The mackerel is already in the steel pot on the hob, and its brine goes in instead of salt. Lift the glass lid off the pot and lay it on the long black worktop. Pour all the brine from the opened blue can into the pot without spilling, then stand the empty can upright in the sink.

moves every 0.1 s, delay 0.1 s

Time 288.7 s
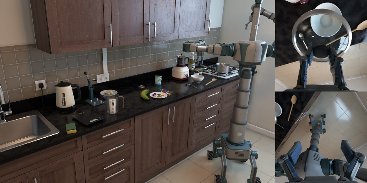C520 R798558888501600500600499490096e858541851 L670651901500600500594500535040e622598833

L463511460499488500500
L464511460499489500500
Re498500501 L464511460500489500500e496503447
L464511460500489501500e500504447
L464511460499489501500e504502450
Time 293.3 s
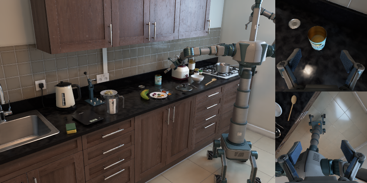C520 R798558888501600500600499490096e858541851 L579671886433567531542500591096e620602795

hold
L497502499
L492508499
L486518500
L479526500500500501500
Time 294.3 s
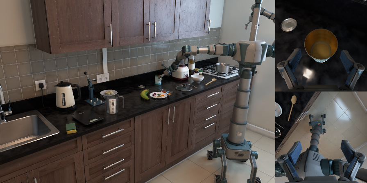C520 R798558888501600500600499490096e858541851 L561692890432567531542500591096e619602817

L492507503
L497502500
hold
hold
hold
L501498499501500500460
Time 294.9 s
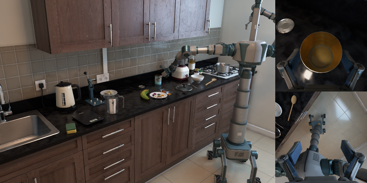C520 R798558888501600500600499490096e859541851 L558694891432567531542500591096e619603821

L501498499501500500460
L501498499500500500460
L501498499500500500460
L502498499500500500460
L502498499500500500490
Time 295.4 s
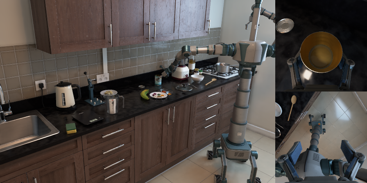C520 R798558888501600500600499490096e859541851 L558694892432567532542499591074e619603821

L501497499500500500490
L501493499500500500490
L501486498
L503476498
L505466498
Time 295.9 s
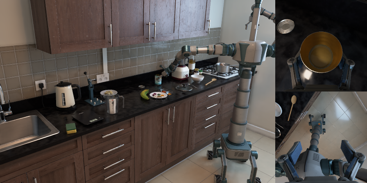C520 R798558888501600500600499490096e859541851 L558691892433567531542500591074e619602816

L511461498500501500500
L520460497500502500500
L532464496501505501500
L542470496501508501500
L548474495500509500500
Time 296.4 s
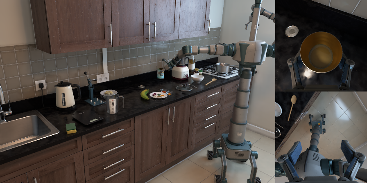C520 R798558888501600500600499490096e859541851 L569672890434566535547500588074e619598799

L551477495500509500500
L552479496500509500500
L552480496500509500500e503498484
L552481498500509499500e503500489
L552482501500509499500e501498494
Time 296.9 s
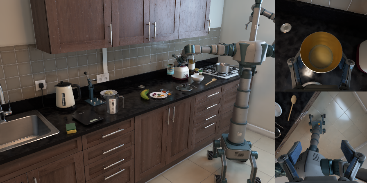C520 R798558888501600500600499490096e858541851 L596660888441566546561500579074e621595788

L553484505500510500500e500500504
L554486509500510500500e498502511
L554489512500509500500
L553490516501509500500
L552493520500510500500
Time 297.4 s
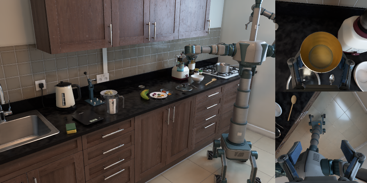C520 R798558888501600500600499490096e858541851 L625653893450566555574500567074e620595795

L551494522500510499500
L551495524500509499500
L550496525500509500500
L550497525500509500500
L549497525501509500500
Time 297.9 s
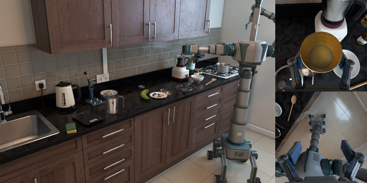C520 R798558888501600500600499490096e858541851 L652651907460567563585500553074e619599820

L549496525501509500500
L549496524500509500500
L549496524500509500500e518504549
L549496524501509499500e520500546
L549495524501509499500
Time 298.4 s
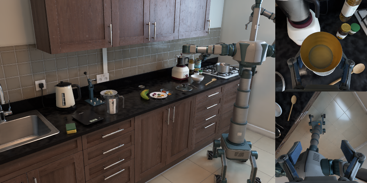C520 R798558888501600500600499490096e858541851 L678651922471567569592500539074e627601847

L549496524500509500500
L550496524500509500500
L549496524500509500500
L548496524500509500500
L548496524501509499500
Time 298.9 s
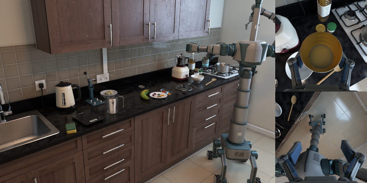C520 R798558888501600500600499490096e858541851 L704650937482567572597501523074e642603869

L549496524501510499500
L549496523500510500500
L549496524500509500500
L548496524501509500500e536499523
L547496524501509500500e535498520
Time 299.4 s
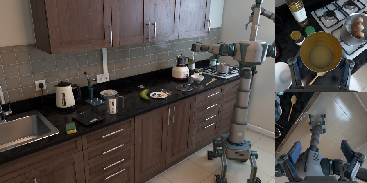C520 R798558888501600500600499490096e858541851 L730649951495567574600500506074e661603884

L546496522501509499500e537500518
L540496519500508499500
L532496515500506500500
L521496510501504500500
L512497506501503499500
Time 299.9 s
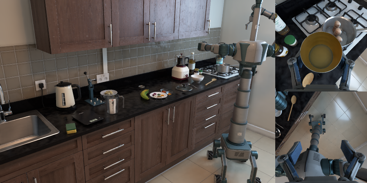C520 R798558888501600500600499490096e858541851 L752648963505567574600501493074e677603891

hold
L500498499
hold
hold
hold
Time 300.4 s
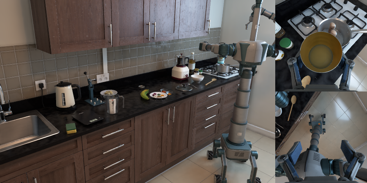C520 R798558888501600500600499490096e858541851 L754648964507567574600500491074e678603891

hold
L498498499
L497498499
hold
hold
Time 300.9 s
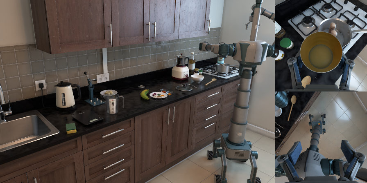C520 R798558888501600500600499490096e858541851 L753648964507567574600500491074e677603891

hold
B503498500
B510490500
L501498500500500501500 B520479501
B529469502
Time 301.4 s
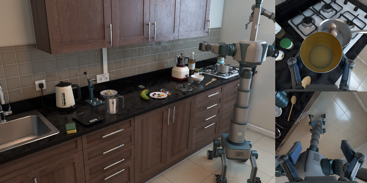C520 R799557889501600500600499490096e863541855 L754647966507566575600499491074e682603895

B536462502
B539459501
B538461501
L501497496 B533466501
B526475501
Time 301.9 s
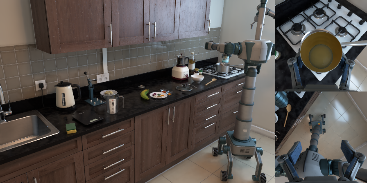C520 R826558909500600499600500491096e886541873 L780648985505567574600501491074e705603912

B516485501
hold
hold
hold
hold
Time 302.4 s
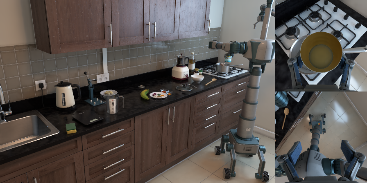C520 R829558913501600500600499491096e887540878 L783648989506567574600501492074e706603915

hold
hold
hold
hold
hold
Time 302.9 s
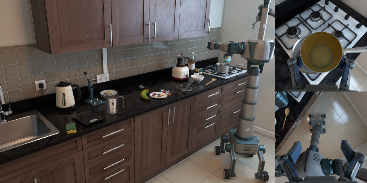C520 R829558914501600500600499491096e890541877 L784648990506567574600501492074e708603916

hold
R498499499 L497499499500500497500 B500500500
L496500499499500493500
L496500498499500489500
R499498498 L495500498499500485500
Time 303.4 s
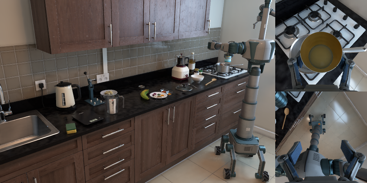C520 R830558913501600500600499491096e890541877 L784648989510567574599494492074e705605914

L495500497499500483500
L495499498499500482500
L496500498498500482500
L497500498498500482500
L498499498499500482500
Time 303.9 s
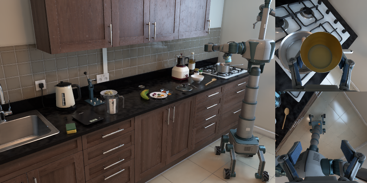C520 R829558913501600500600499491096e889541877 L781649989532562572592462493074e694611908

L498499498499500482500
L499499498499500483500
L499499498499500483500
L500499498499500484500
L501500498499500486500
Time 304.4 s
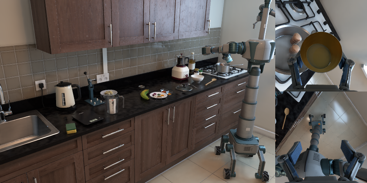C520 R829558913501600500600499491096e889541877 L780649989550550571574433494074e688619902

L501501498499500488500
R501499498 L500500499499500489500
L500500499499500490500
L500500498499500491500
L500501498500500492500
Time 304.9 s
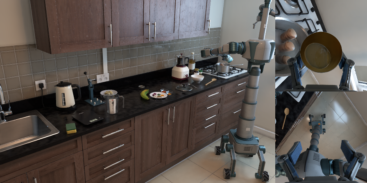C520 R829558913501600500600499491096e889541877 L780650989560539570558419495074e686624899

L500501498500500492500
L500501498499500492500
L500500498499500492500
L500500498500500492500
L500500498500500492500
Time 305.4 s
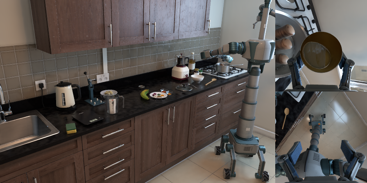C520 R829558913501600500600499491096e889541877 L780652989566530569545411496074e686629896

L500500498500500492500
L500500498499500492500
L500500499499500492500
L500500498499500493500
L499499498500500493500
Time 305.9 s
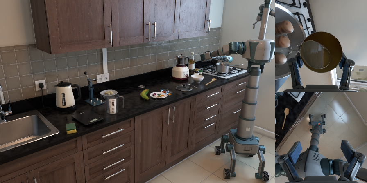C520 R829558913501600500600499491096e889541877 L779653989570521569531405498074e686634894

L499499499500499492500
L499498499500499492500
L499498498499500492500
L499498498499500492500
L498497499500500493500
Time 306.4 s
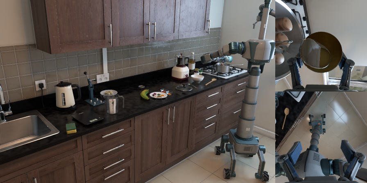C520 R829558913501600500600499491096e889541877 L778653989572511569517401499074e686638891

L499496499500500492500
L499497498499500492500
L499497498499500492500
L498497498500500493500
L498497498500500492500
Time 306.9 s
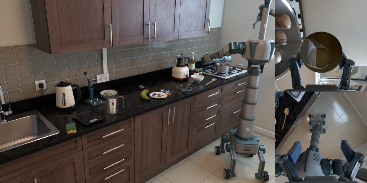C520 R829558913501600500600499491096e889541877 L777652989573501568502400500074e687640890

L499496499499500492500
L499496499499500491500
L498495499499500490500
L497495499499499489500
L496495498499499488500
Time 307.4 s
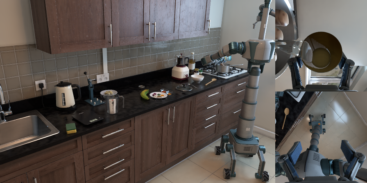C520 R829558913501600500600499491096e889541877 L776651989572490568485401501074e688643889

L495495498499500486500
L495494499499500485500
L495495499499500485500
L495495500499500486500
L496495499499500489500
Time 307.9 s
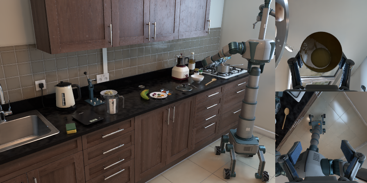C520 R829558913501600500600499491096e889541877 L772649989567472569459409504073e690647888

L497496499500499492500
L499497498500499496500
hold
hold
hold
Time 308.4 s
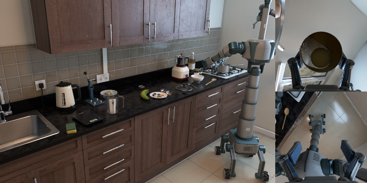C520 R829558913501600500600499491096e889541877 L771648989564467569450413504073e691648887

hold
hold
hold
hold
hold
